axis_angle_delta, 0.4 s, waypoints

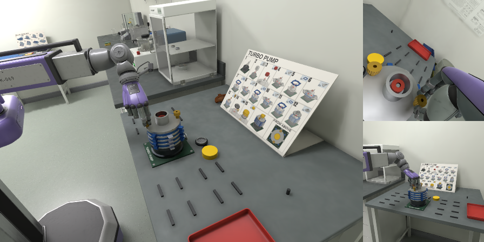R 543 -376 157, 1 0 -100, -22 -98 0, 17, tips 15 30 122, 24 63 123, 6 63 123, -8 29 65, -17 31 57. Base. Camera 359 -954 516, 41 73 -54, 83 -55 -11

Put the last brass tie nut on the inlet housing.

position: 0.0 -0.1 -0.1; rotation: 0.00 0.01 -1.00 48.3; gripper: 1.7; thumb: 0.0 -0.1 0.0; index: 0.1 0.0 0.0; middle: 0.0 0.0 0.0; ring: 0.0 0.0 0.1; little: 0.0 0.0 0.1
base: 0.0 0.0 0.0
